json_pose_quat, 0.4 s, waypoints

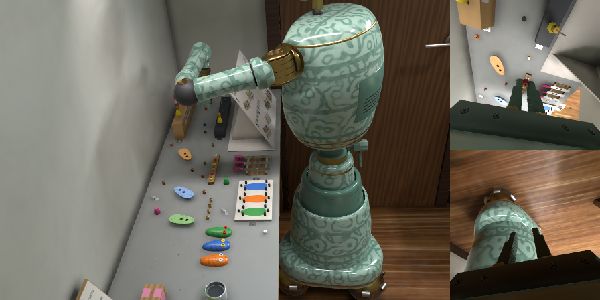R 52 -325 470, -23 30 -93, -80 -60 1, 30. L 421 258 978, -17 21 -96, -77 -63 0, 11. Base. Camera -776 1351 1866, 59 -58 -56, -75 -66 -11
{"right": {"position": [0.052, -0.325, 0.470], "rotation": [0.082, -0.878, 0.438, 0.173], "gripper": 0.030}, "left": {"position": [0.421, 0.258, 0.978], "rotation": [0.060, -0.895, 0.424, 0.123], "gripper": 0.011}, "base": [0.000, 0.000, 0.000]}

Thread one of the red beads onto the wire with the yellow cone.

{"left": {"position": [0.454, 0.157, 0.975], "rotation": [0.063, -0.880, 0.455, 0.119], "gripper": 0.000}}
